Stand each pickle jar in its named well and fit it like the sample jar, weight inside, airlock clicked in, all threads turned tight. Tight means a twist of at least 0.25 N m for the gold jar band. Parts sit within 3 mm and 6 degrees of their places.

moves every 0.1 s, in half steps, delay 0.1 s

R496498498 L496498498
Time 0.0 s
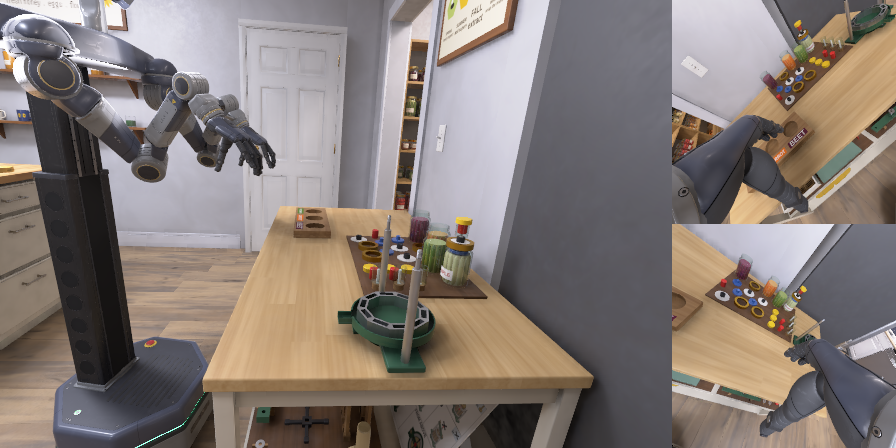C516 R434528472500600500599500486096t515488623i521606624m504606625r487607622l472604602e359530498 L428533554500600500401500514096t515512623i521394624m504394625r487393622l472396602e365530607

hold
R499500498 L499498498i501500500r500511501l500502501
R499500498 Li502500500m501500500r500542494l502524507
Li502500500m502500500r502563467l506554496
Lr503551448l507561468
Ll505539455
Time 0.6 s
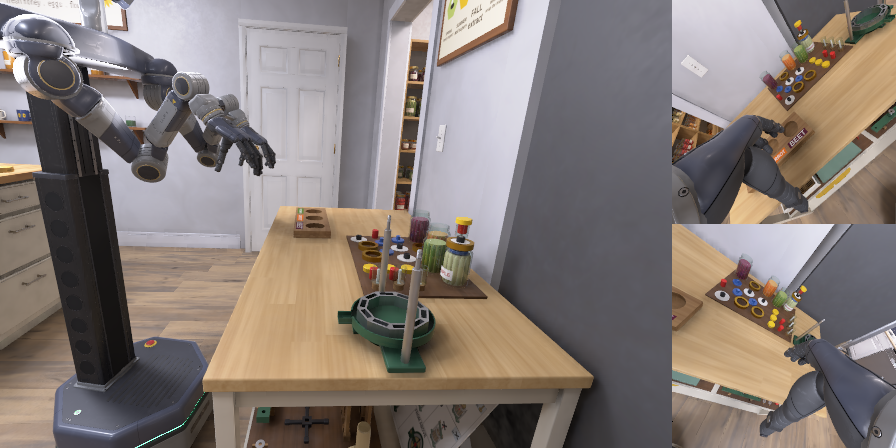C516 R434528472500600500599500486096t515488623i521606624m504606625r487607622l472604602e359530498 L428533554500600500401500514096t515512623i523395624m505394625r488449603l476437606e365530607

Ll501511465
Ll500499484
Lr500499495l500499494
Ll501500497 B503499497
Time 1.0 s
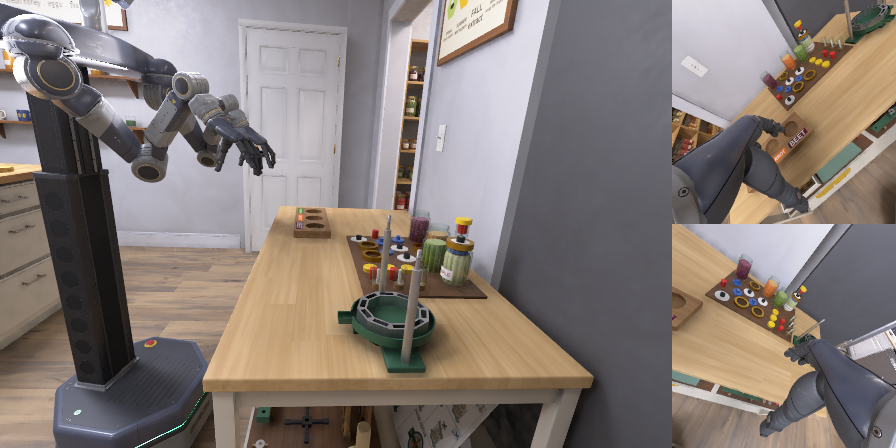C516 R434528472500600500599500486096t515488623i521606624m504606625r487607622l472604602e359530498 L428533554500600500401500514096t515512623i523394624m506394625r490460570l478461562e365530607

B510498488
Lr500500499 B520496477
B530493466
B539490456
